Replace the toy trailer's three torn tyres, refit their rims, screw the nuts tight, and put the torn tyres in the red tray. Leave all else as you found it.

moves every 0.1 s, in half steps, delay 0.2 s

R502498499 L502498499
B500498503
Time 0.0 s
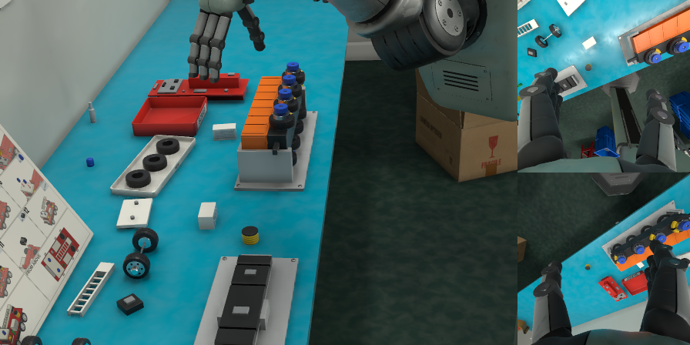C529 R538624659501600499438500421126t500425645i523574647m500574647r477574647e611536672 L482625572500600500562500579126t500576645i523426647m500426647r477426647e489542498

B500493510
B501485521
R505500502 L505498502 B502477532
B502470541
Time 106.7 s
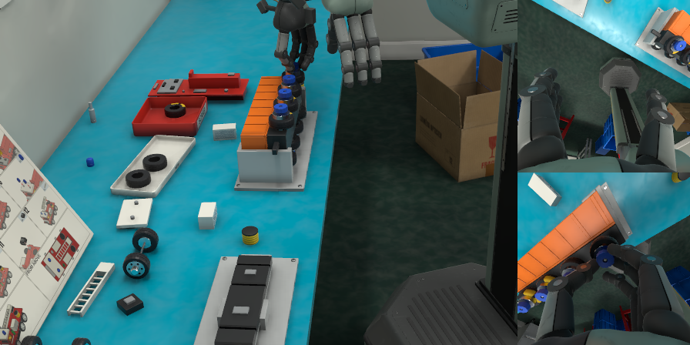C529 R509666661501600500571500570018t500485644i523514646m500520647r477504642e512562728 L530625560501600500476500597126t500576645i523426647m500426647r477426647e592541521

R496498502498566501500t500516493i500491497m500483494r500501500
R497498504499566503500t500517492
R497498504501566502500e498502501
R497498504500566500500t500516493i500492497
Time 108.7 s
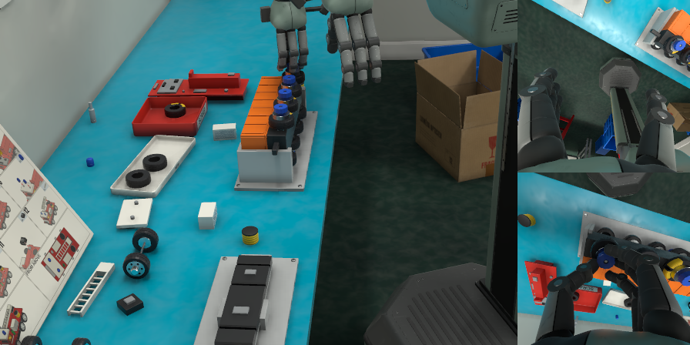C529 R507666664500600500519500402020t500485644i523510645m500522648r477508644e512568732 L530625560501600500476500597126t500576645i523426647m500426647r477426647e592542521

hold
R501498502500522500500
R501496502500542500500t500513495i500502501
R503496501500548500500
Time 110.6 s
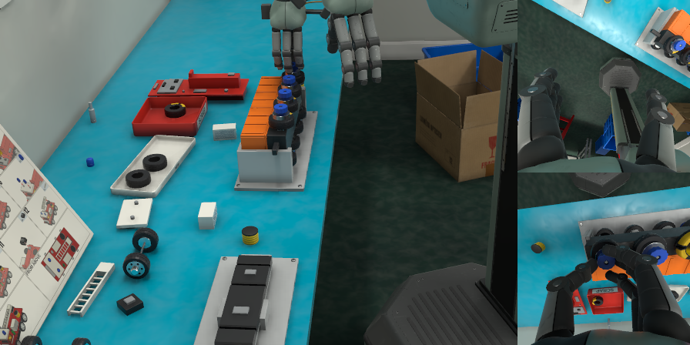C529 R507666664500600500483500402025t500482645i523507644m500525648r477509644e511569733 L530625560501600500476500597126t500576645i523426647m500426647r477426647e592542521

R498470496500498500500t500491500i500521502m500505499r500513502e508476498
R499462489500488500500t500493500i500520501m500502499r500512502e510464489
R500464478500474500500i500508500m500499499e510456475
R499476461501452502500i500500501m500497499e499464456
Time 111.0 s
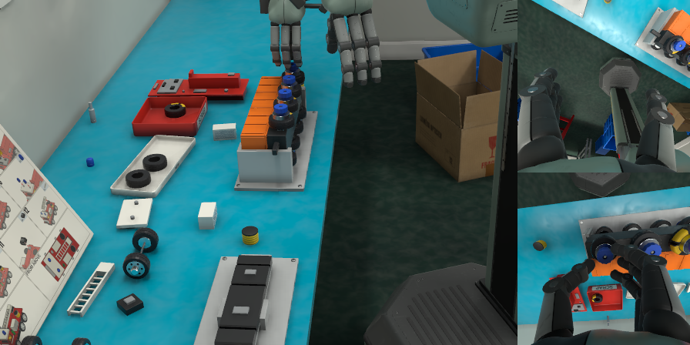C529 R506661663500600500486500401037t500475645i523525646m500529647r477520646e513564732 L529625560501600500476500597126t500576645i523426647m500426647r477426647e592541521

R497490446501436502500m500497499r500502500e488480442
R497498437500428500500m500497500e484486434
R496500440500428500500i500498500e485490436
R496500440500428500500e488490437
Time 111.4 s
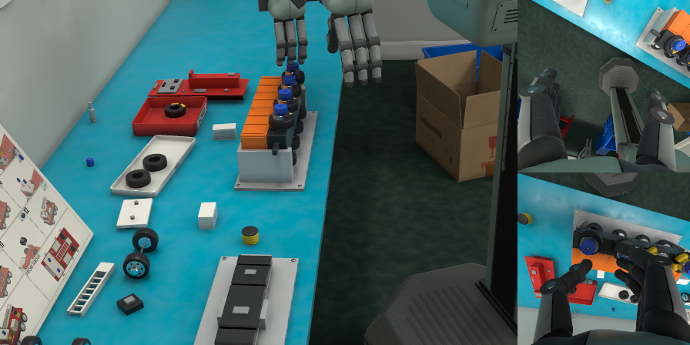C529 R505658652500600500530500404035t500473645i523526647m500526646r477524646e512558721 L530625560501600500476500597126t500576645i523426647m500426647r477426647e592542521

R498498439500428500500e490496436
R498498439500426500500e489502439
R497498442500428500500
R497500446498432501500
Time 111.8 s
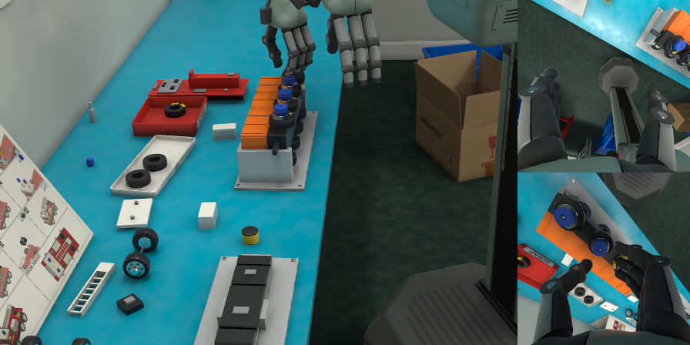C529 R504658639500600500575500434034t500473645i523525647m500525647r477525646e509557707 L530625560501600500476500597126t500576645i523426647m500426647r477426647e592541521

R497504453498440501500
R498508472500464500500
R499510489500486500500
R502506499498496501500
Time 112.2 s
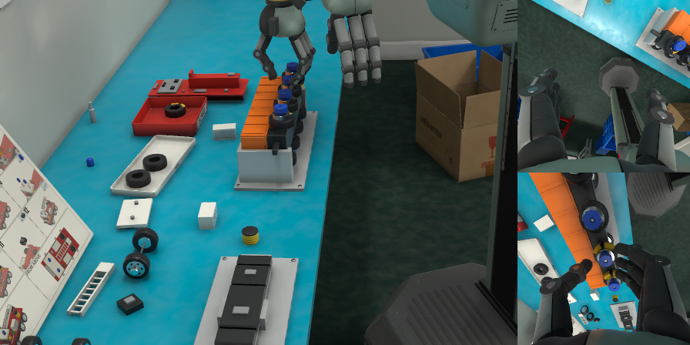C529 R503659629500600500596500470034t500473645i523525647m500525647r477525646e509557697 L530626560501600500476500597126t500576645i523426647m500426647r477426647e592541521

hold
R502498504
R501498502
hold
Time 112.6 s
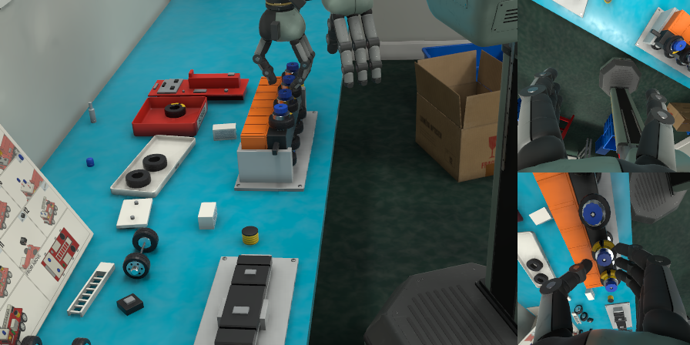C529 R503660628500600500596500472034t500473645i523525647m500525647r477525646e508557696 L530625560501600500476500597126t500576645i523426647m500426647r477426647e592541521

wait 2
R499506503
R499514503
R499520503
R499524503t500501500i500498500m500498500r500499500
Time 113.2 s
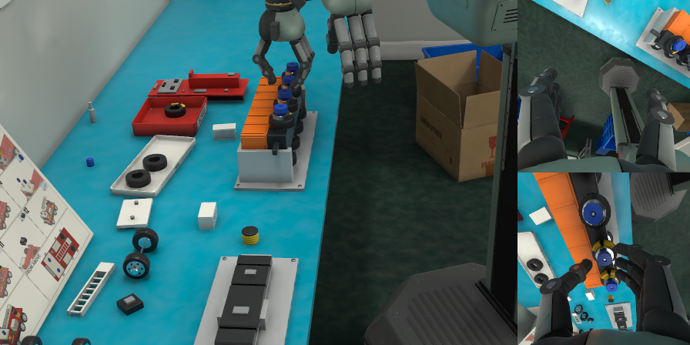C529 R503661628500600500596500472034t500473645i523525647m500525647r477525646e508558696 L530625560501600500476500597126t500576645i523426647m500426647r477426647e592541521

R501520502t500505500i500494500m500495500r500496500
R503512501t500508500i500491500m500492500r500492500
Rt500510500i500494500m500495500r500490500
R502500504t500504501i500494500m500501500r500496501
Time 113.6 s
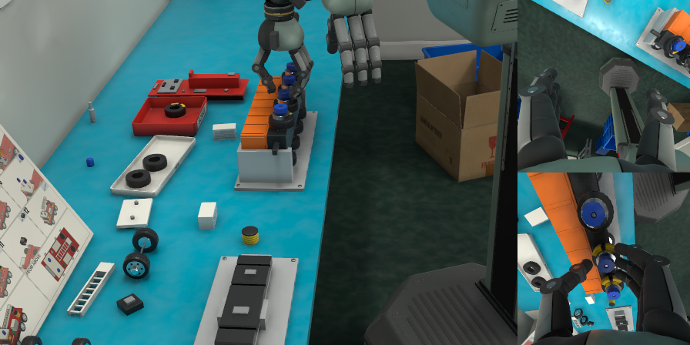C529 R502666628500600500596500472030t500475645i523522647m500523647r477523646e506561695 L530626560501600500476500597126t500576645i523426647m500426647r477426647e592541521

Rt500504500r500496500
R501500502t500506497i500496498m500494498r500498499
Rt500520491i500489496m500485496r500490496
Rt500522489i500488495m500483495r500488495
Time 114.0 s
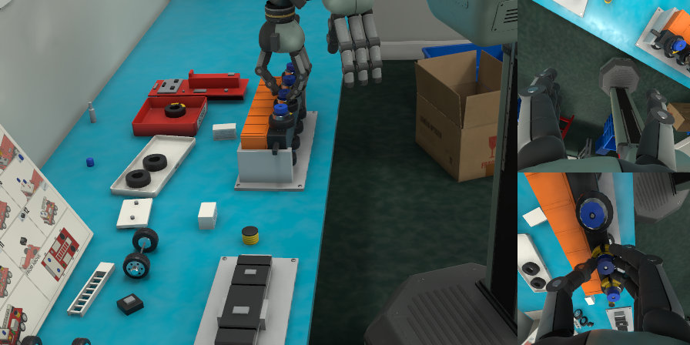C529 R502666628500600500596500472024t500482645i523515647m500523647r477516647e506561695 L530625560501600500476500597126t500576645i523426647m500426647r477426647e592541521

Rt500519491i500492497m500485496r500491497
Rt500517492i500497499
Rt500515494i500501501r500493498
R501498502501490502500t500513495i500502501m500485496r500494498e505492493
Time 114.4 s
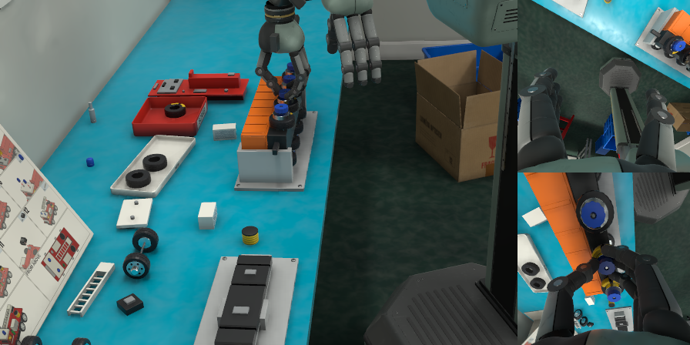C529 R502666628501600500596499472019t500485644i523505642m500522647r477514646e506561695 L530625560501600500476500597126t500576645i523426647m500426647r477426647e592541521

R498498501501464502500
R498500501501442502500t500512495i500502501m500486496
R498498501500436500500t500513494i500501500m500485495
R500498500500434500500t500514494i500499500m500484495
